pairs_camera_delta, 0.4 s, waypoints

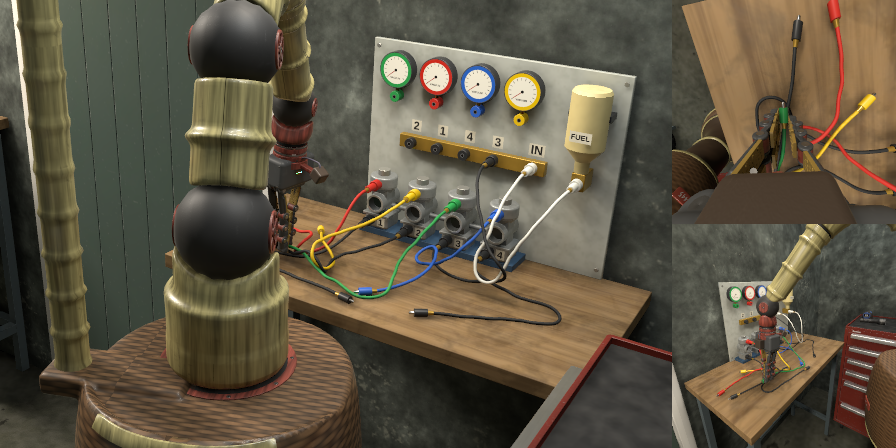R -104 29 1709, -10 89 44, 65 -27 71, 13. Base. Camera 746, 3 -92 -39

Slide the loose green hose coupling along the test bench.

position x=+2 y=-11 z=-5 rotation rx=-0.2 ry=+0.0 rz=-0.1 grip=-12 | base forward=+0 left=+0 turn_left=+0.0
